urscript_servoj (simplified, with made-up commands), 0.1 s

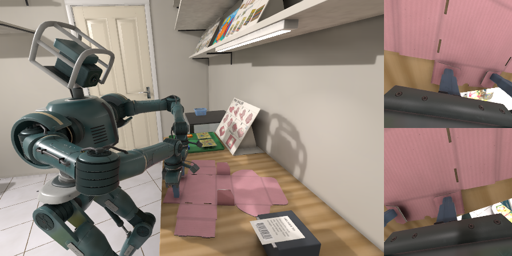R joints 89 30 -102 105 -93 75 -106, 419 -74 20, 0 7 -100, 2 -100 -7, 0. L joints 90 34 -103 108 -91 69 -104, 415 73 29, 0 -17 -99, 3 -98 17, 0. Torso joints 326. Base. Camera 591 -708 500, -14 94 -30, 99 14 -5
right: servoj([1.5461, 0.5230, -1.7748, 1.8333, -1.6288, 1.3044, -1.8467])
right: rq_move(255)
left: servoj([1.5750, 0.5917, -1.7915, 1.8868, -1.5838, 1.1968, -1.8227])
left: rq_move(255)
set_torso([0.326])
set_base([0.000, 0.000, 0.0000])

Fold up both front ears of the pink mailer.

right: servoj([1.5409, 0.6552, -1.7158, 1.8891, -1.5672, 1.2427, -1.9384])
left: servoj([1.5785, 0.4873, -1.8302, 1.8301, -1.6189, 1.2785, -1.7626])
